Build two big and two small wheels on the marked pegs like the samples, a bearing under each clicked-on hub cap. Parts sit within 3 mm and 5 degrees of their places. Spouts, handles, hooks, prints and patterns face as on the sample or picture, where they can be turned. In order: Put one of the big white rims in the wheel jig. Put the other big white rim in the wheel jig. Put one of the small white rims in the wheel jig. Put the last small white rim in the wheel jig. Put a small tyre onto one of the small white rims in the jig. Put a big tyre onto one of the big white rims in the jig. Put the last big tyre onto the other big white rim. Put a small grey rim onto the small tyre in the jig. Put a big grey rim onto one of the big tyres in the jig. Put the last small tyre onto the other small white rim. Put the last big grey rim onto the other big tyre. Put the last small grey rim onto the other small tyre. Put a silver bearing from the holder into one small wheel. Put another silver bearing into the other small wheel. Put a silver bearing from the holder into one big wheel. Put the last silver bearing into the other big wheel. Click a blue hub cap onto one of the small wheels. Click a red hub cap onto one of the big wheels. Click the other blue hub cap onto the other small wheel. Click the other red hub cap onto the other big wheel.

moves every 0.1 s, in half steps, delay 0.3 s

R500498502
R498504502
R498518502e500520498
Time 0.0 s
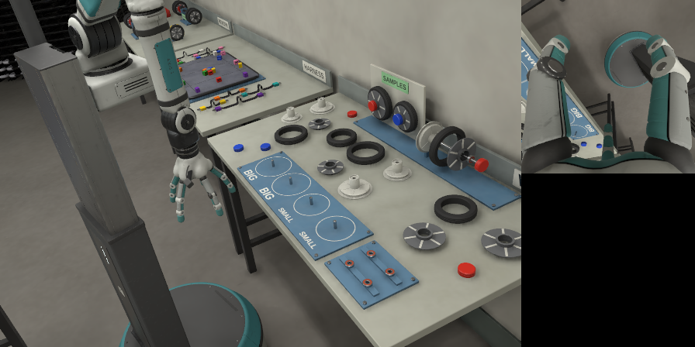C531 R426687524500600500438500578158t500410647i585472647m553573647r447573647l415472647e419523532

R500534502e500536500
R498546502e502546498
R498550502e504550496
R498546502e502548498
R500536502e498538502
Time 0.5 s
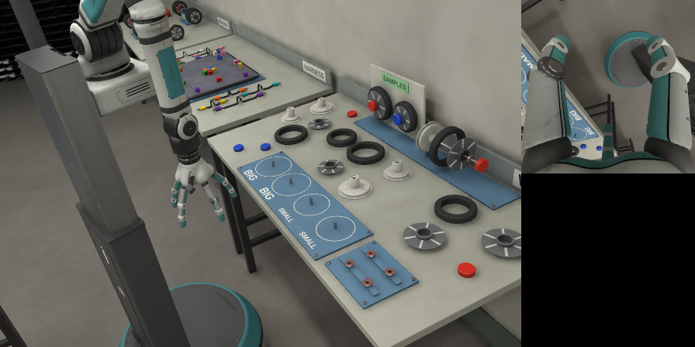C531 R426693524500600500437500578158t500410647i585472647m553573647r447573647l415472647e419528532

R500522502e494522506
R498506502
hold
hold
hold
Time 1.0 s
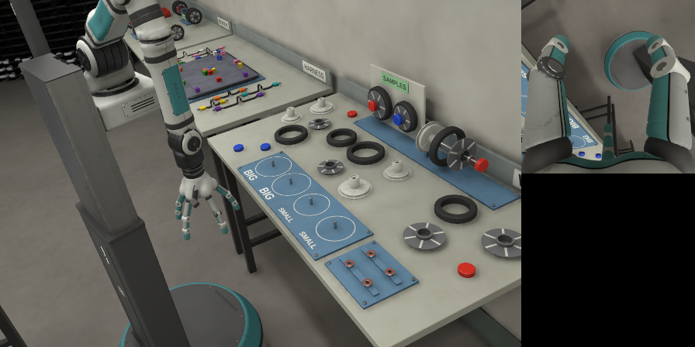C531 R426703524500600500437500578158t500410647i585472647m553573647r447573647l415472647e419539532

hold
hold
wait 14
R508498504500502500500t500502500i498501500m499498500r501498500l502501500
R518498507500506500500t500505500i495502500m497496500r503496500l505502500
R532500511500506502500t500509500i492503500m495493500r505493500l508503500
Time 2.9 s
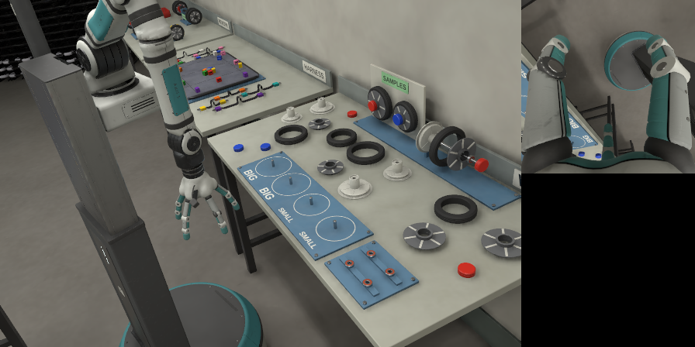C531 R426703524500600500437500578158t500410647i585472647m553573647r447573647l415472647e419539532

R551500516t500510500i491503500m494492500r506492500l509503500
R569498518t500510500i490503500m494491500r506491500l510503500e527506537
R581500522502504500500t500507500i490503500m494491500r506491500l510503500e524510549
R599488531504510500500t500506500i490503500m494491500r506491500l510503500e526504565
R631470544504514500500t500505500i490503500m493491500r507491500l510503500
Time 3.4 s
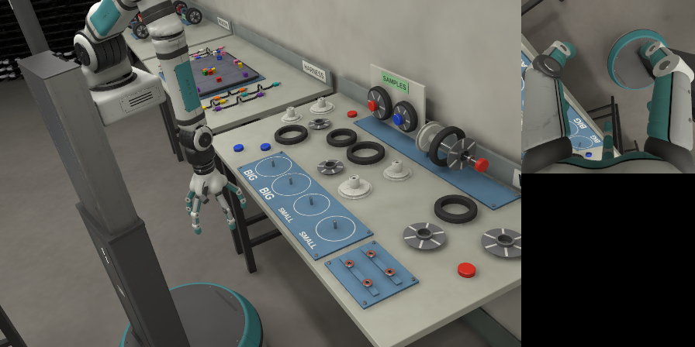C531 R435703527500600499440501580143t500421647i576476647m547564647r453564647l424476647e425539534

R658468559508518498500t500506500i490503500m493491500r507491500l510503500
R674478571510520498500t500507500i490503500m493491500r507491500l510503500
R680486575510520496500t500508500i489503500m493491500r507491500l511503500
R666494571508520496500t500508500i489504500m493491500r507491500l511504500
R615508546504514498500t500508500i489504500m493491500r507491500l511504500
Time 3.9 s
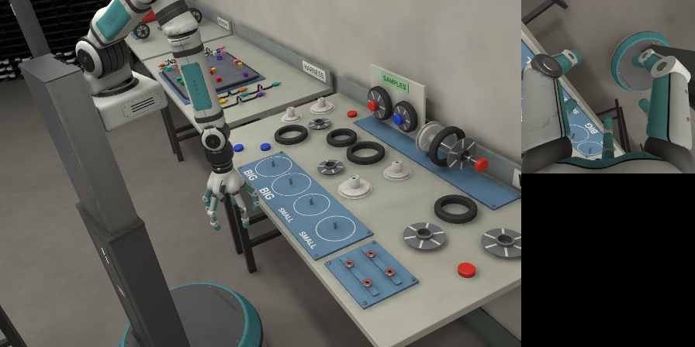C531 R447704527498600496444503583114t500431647i561480647m537551647r463551647l439480647e430542541

R581522524502512498500t500509500i489504500m493491500r507491500l511504500
R567534518502512498500t500509500i489504500m493490500r507490500l511504500
R555550516500512498500t500509500i489504500m493490500r507490500l511504500
R540556513500512498500t500510500i489504500m493490500r507490500l512504500
R522552505500508498500t500511500i494502500m497495500r503495500l506502500
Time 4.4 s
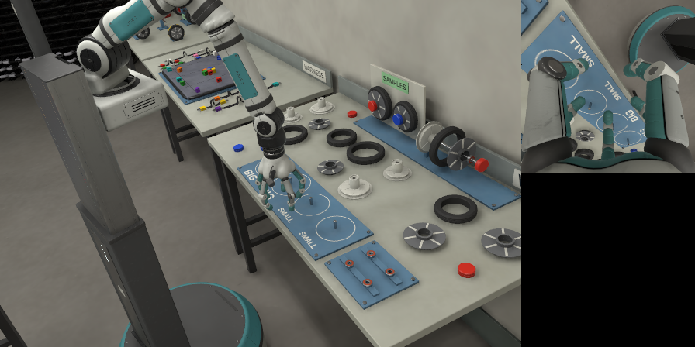C531 R482707541499600500457500590084t500444647i545485647m527538647r473538647l455485647e443550555

R506540502500506498500t500511499i494502499m497495499r503495499l506502499
R498528502t500511499i495501499l504501499
R498516500t500503499i498500499m499498499r501498499l502500499
R498506500t500509497i486504495m491488495r509488495l514504495
Rt500500501i499500500m499500500r501500500l501500500
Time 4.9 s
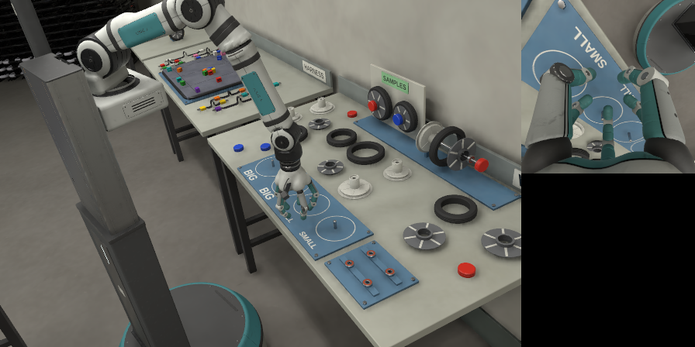C531 R490721543500600500464500593057t500459647i533490647m520527647r480527647l467489647e450565557

Rt500503501
Rt500501501
Rt500509497i489504496m494491496r506491496l511504496
Rt500520491i473509485m483476485r517476485l528509485
Rt500500501i502499501m502502501r498502501l498499501
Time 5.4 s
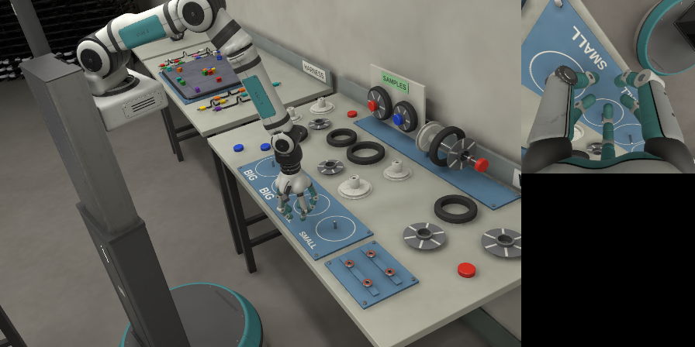C531 R490722543500600500464500593047t500465647i529490646m517525646r483525646l471490646e450567557

hold
R496498500
R494496500
hold
hold
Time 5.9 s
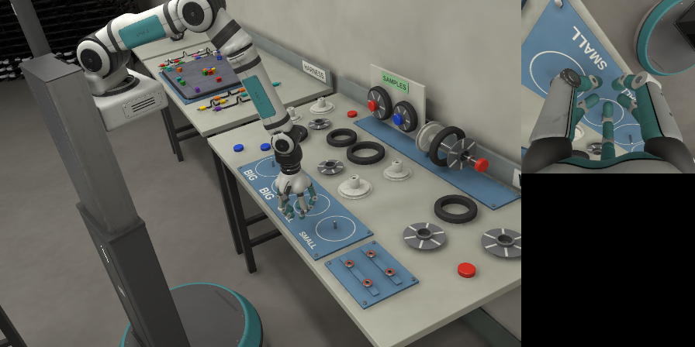C531 R490722543500600500464500593040t500470646i525492645m516522645r484522645l475492645e450567556

Ri501500500l499500500
hold
R498498502 B504500500
B511500500
B519501500
B527502500
B534502500
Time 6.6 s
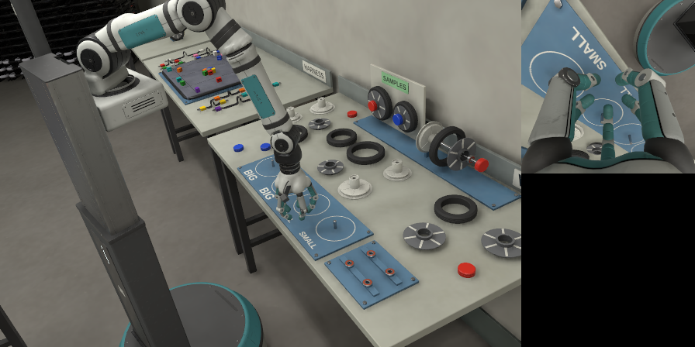C531 R490722543500600500464500593048t500468647i530490646m519526646r481526646l470490646e451566557

B540502500
B544502500
B548502500
B550502500
B550502500
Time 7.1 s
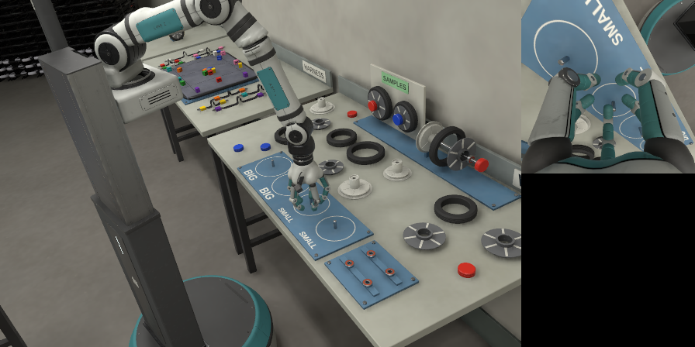C531 R502722554500600500464500593048t500468647i530490646m519526646r481526646l470490646e463566567

B549502500
B547502499
B544502499
B539502500
B533501500
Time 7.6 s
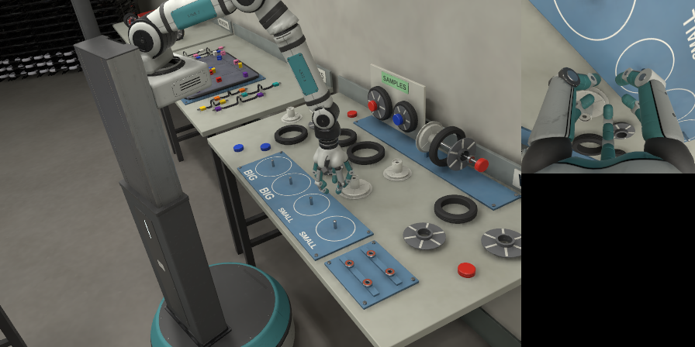C531 R523722572500600500464500593048t500468647i530490646m519526646r481526646l470490646e483566585

B526501500
B519501500
B511501500
hold
hold
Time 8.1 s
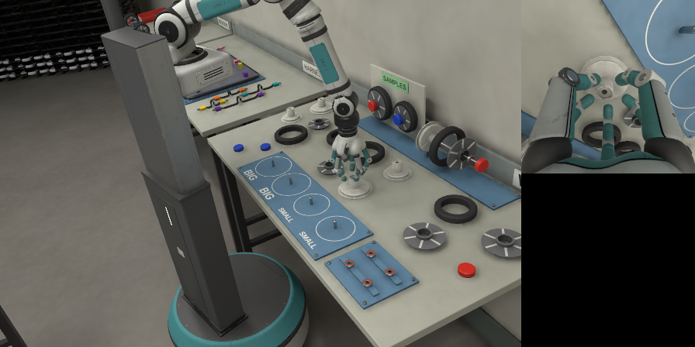C531 R538722585500600500464500593048t500468647i530490646m519526646r481526646l470490646e498566599

hold
hold
hold
R498512502
R498526502
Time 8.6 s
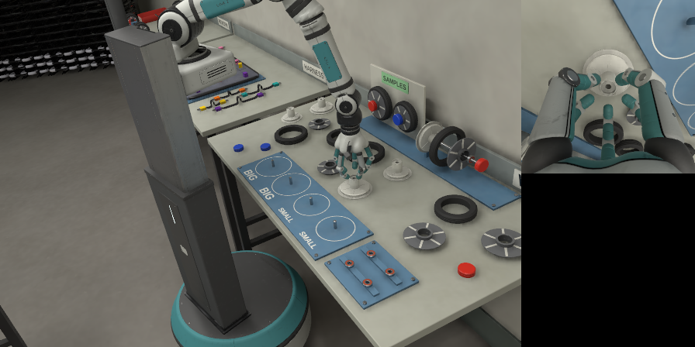C531 R540722586500600500465500594048t500468647i530490646m519526646r481526646l470490646e500566600

R498534502
R498534500t500502500i499501500m499499500r501499500l501501500
R496526500t500505500i495502500m497496500r503496500l505502500
R498514500t500509500i492503500m495493500r505493500l508503500
R498506500t500511500i490503500m494491500r506491500l510503500
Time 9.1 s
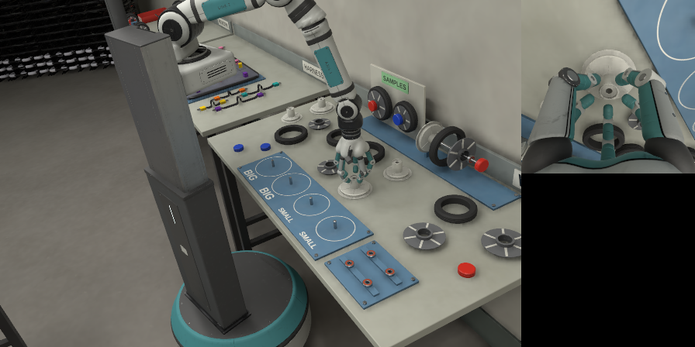C531 R540727587500600500464500593048t500468647i530490646m519526646r481526646l470490646e502571600

Ri489503500m493491500r507491500l511503500
Rt500504498i494502497m496495497r504495497l506502497
Rt500510493i486505491m491487490r509488491l514504491
Rt500516490i479507486m487481485r513483486l520506486
R498496500t500512493i484505490m490485490r510487491l515505491
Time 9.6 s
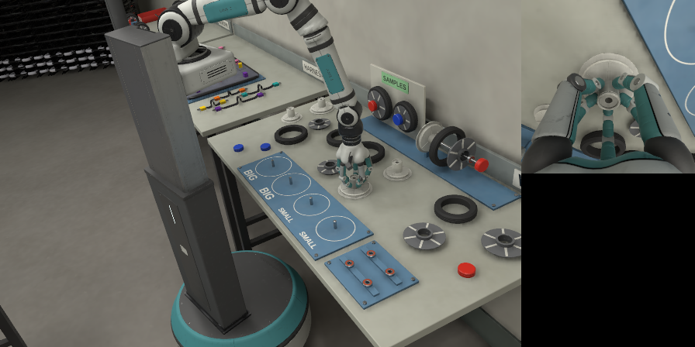C531 R540732587500600500464500593031t500477648i522493647m514520648r486519647l478493647e503575600

R498486502i485505491m491486491r509488492
R494476502l514504492
R484462504500504500500
R472450509500506500500
R451452518500508500500t500513493i483507490m489484489r511486490l517505490
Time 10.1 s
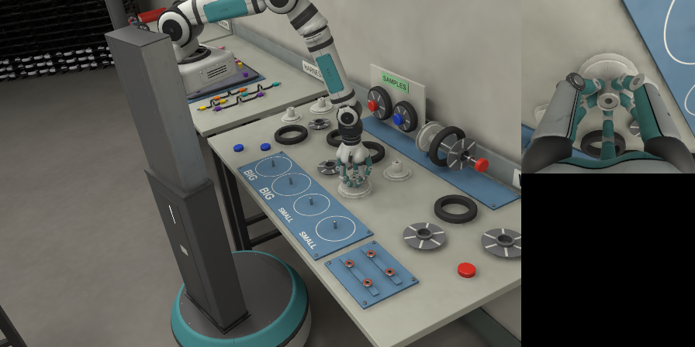C531 R540731587500600500465500593028t500478646i521493645m513518646r487517645l480494645e502574600

R433462524500512500500t500515492i480508488m488482488r512484488l519505489
R421474526500512500500t500517491i478508487m486480486r513482487l522506487
R417482529500512500500i478508486
R415488529500512500500l521506487
R415494531500512502500m487480486
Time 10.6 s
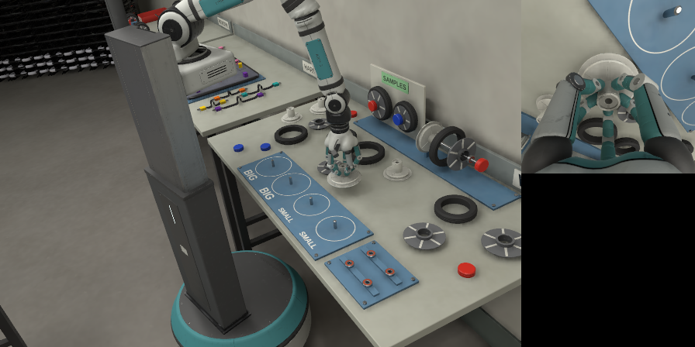C531 R530720591500600500471500596028t500478646i521493645m513518645r487517645l480494645e499561601

R415498531500512502500
R417498529500512500500
R419500528500514500500
R423502526500512500500
R435502522500510502500
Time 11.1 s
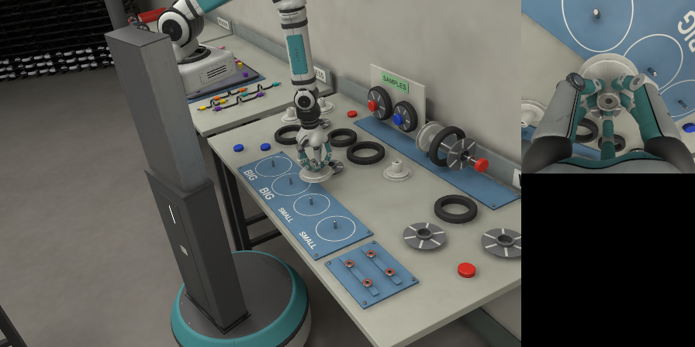C531 R507717599500600500482500598028t500478646i521493645m513518645r487517645l480494645e496554602

R451504518500508502500
R470508511
R484512504
R494508502
R498504500
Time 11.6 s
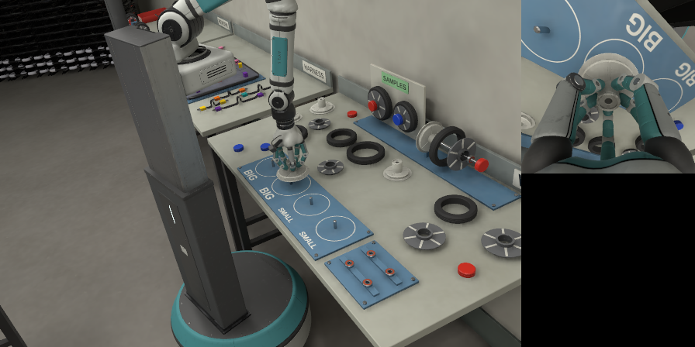C531 R489718605500600500493500600028t500478646i521493645m513518645r487517645l480494645e496554603

hold
hold
Rt500517490i478509486l521505487
hold
hold
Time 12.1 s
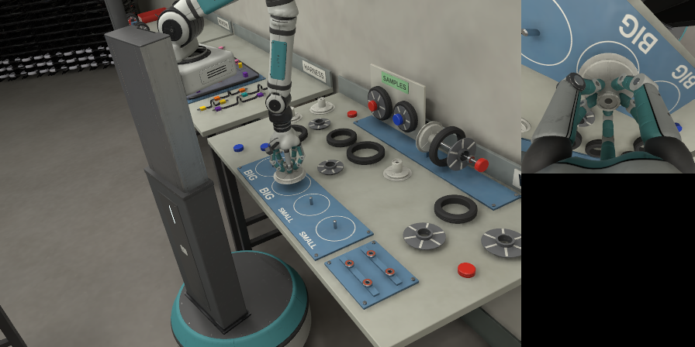C531 R487720606500600500493500600028t500478645i521493645m513518645r487517645l480494645e497557602

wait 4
R498506500
R498514498
R498520498500500498500m487479486l521504488
R498520500
R498524500
R498528500t500513493i483507490m490484490r510487491l516503491
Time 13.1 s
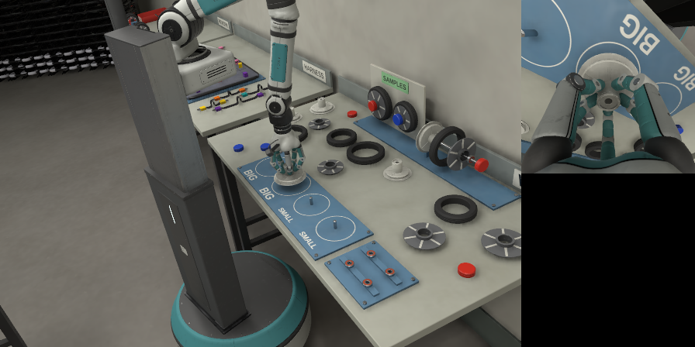C531 R487723605500600500493500600028t500479645i521493645m513518645r487517645l480494645e498558602

R498524500t500504498i494503497m496494497r504495497l506501497
R498516500t500499500i501500500m500501500r500501500l499500500
R500508500
hold
hold
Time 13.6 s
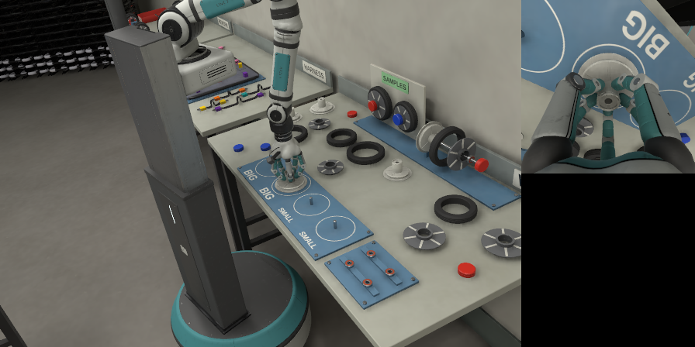C531 R487730605500600500493500600029t500478646i521493645m513519646r487518645l479493645e500566600

R498498500t500499500i501500500m501500500r499501500l499500500
Rt500495500i505498500m503504500r497504500l495498500
R498496502t500493500i507498500m504505500r495506500l493497500
R498490502r496505501l494498501
R498480500t500497501i503499501
R498472500t500498501i502499501m501502501r499502501l497499501
R500456506m501501501
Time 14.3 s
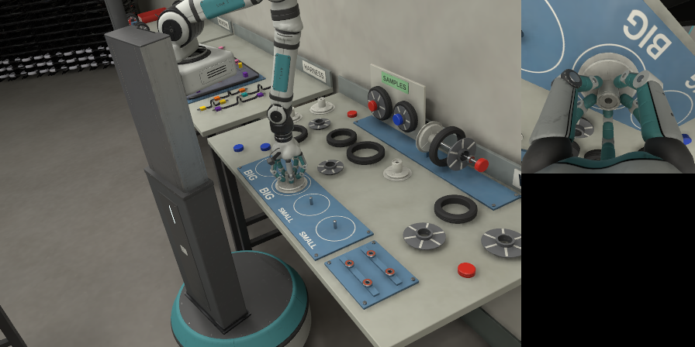C531 R487730605500600500493500600041t500471646i527491646m517523646r483523646l473491645e501567600

R503446518
R514458550
R522478581
R527490597
R529496599
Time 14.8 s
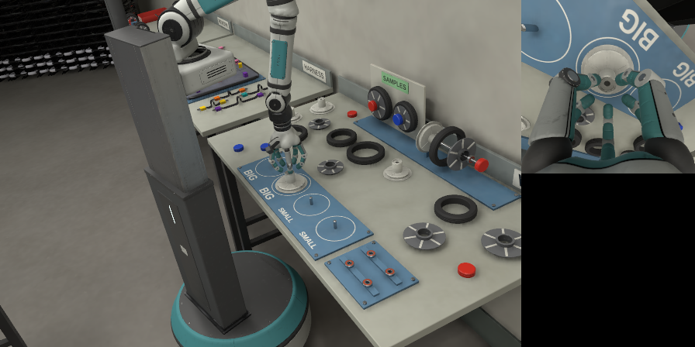C531 R488719608501600500493500600047t500469647i530490646m519526647r482525647l470490646e498557604

R527498599
R527498599
R529496597
R527498595
R529498597
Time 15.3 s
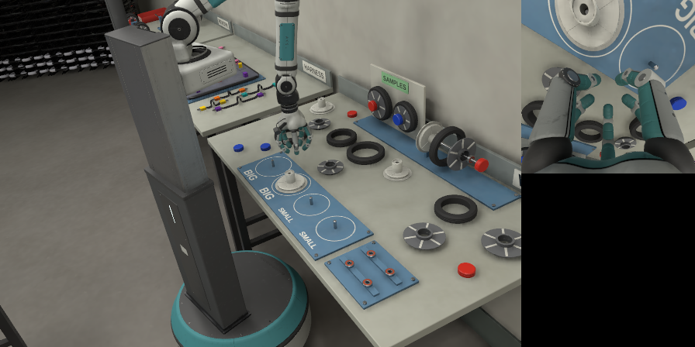C531 R495717635500600499493501600047t500469647i530490646m519526647r482525647l470490646e500553633

R529498595
R527498587
R524498581
R527498583
R529498591
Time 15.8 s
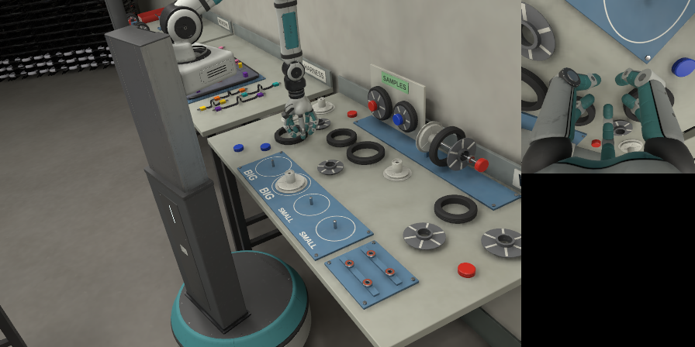C531 R503717663500600500493500600047t500469647i530490646m519526647r482525647l470490646e495553657

R527498597
R527498597
R529498597
R529500597
R529498597
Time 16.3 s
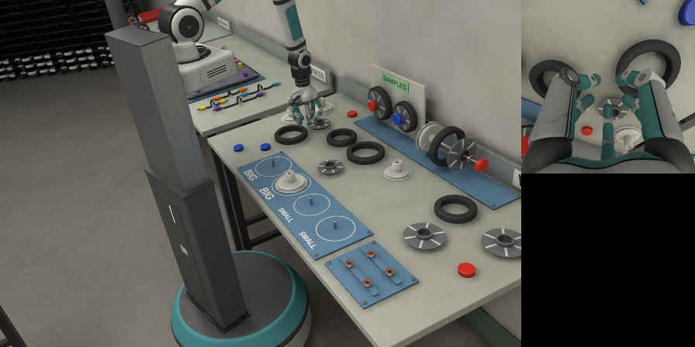C531 R511717688500600499493501600047t500469647i530490646m519526647r482525647l470490646e489556672

R529498595
R529500595
R529500597
R529500597
R529502595
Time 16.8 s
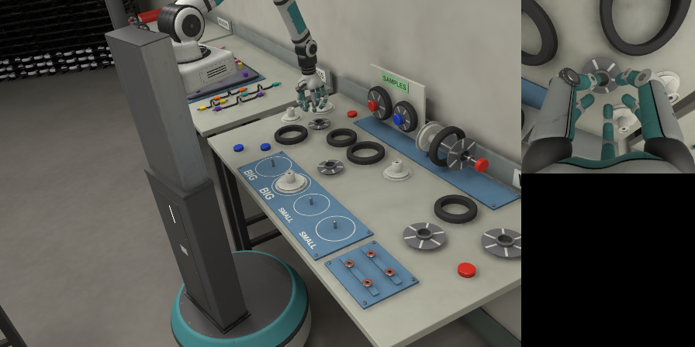C531 R519717716500600499493501600047t500469647i530490646m519526647r482525647l470490646e484563684

R527504591
R525504583
R522506571
R518508555
R513510536
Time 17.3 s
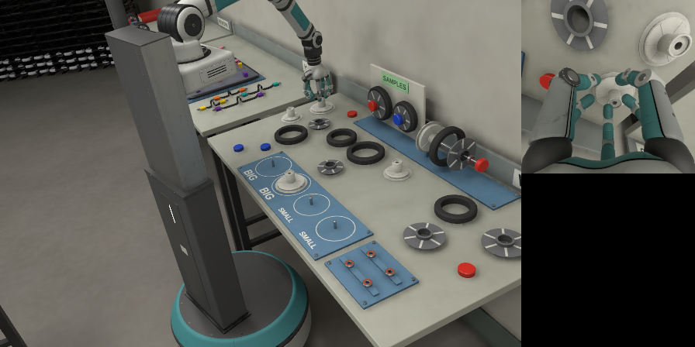C531 R527719743500600499493501600047t500469647i530490646m519526647r482525647l470490646e480578692

R506510516
R500510504
hold
R500500498
hold
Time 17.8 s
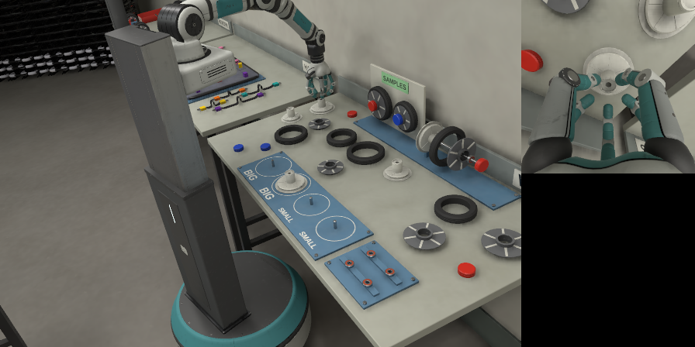C531 R530722755500600499493501600047t500469647i530490646m519526647r482525647l470490646e478593695

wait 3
R500498496
R500498494
hold
R500496496
hold
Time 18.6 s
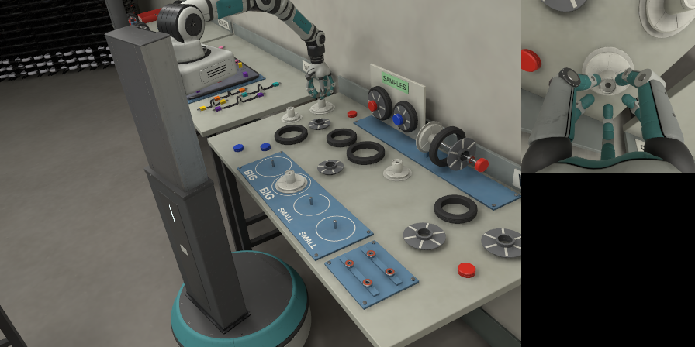C531 R530722755500600500493500600047t500469647i530490646m519526647r482525647l470490646e478594695

hold
R498512496
R498526496
R498532496
R500532496t500502500i499501500m499498500r501499500l501500500
